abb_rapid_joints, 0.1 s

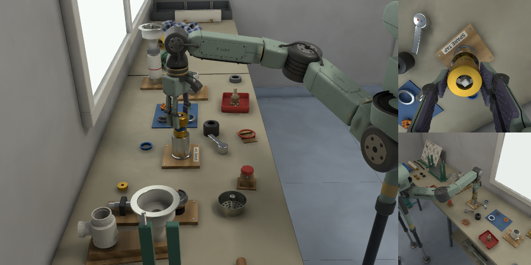R joints 77 103 -84 73 -80 99 -137, 689 -390 147, 0 0 -100, 72 70 0, 49. Torso joints 585. Base. Camera 753 729 738, -10 -86 -50, -99 12 -2
MoveAbsJ [77.4,102.9,-84.1,72.6,-79.5,99.1,-137.5], vmax, fine, tool0;
g_MoveTo 48.6;
Set_torso [585.3];
Set_base [0.0,0.0,0.0];

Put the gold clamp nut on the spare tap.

MoveAbsJ [77.5,102.9,-84.2,72.7,-79.5,99.0,-137.5], vmax, fine, tool0;
g_MoveTo 42.9;
